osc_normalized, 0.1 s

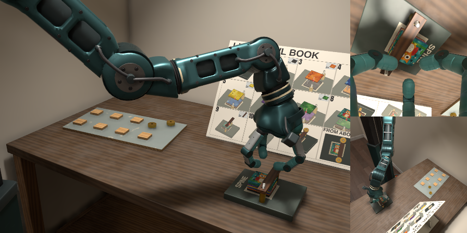R 256 -494 924, 7 12 -99, 39 91 14, 34, tips 0 -26 137, 22 13 136, -22 13 137. Base. Camera -461 -374 1330, 92 10 -39, 12 -99 2

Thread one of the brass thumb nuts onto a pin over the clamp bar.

[0.112, 0.082, 0.022, -0.028, 0.007, 0.063, 0.53, 0.000, 0.000, 0.000, 0.000, 0.000, 0.000, 0.000, 0.000, 0.000, 0.000, 0.000, 0.000]
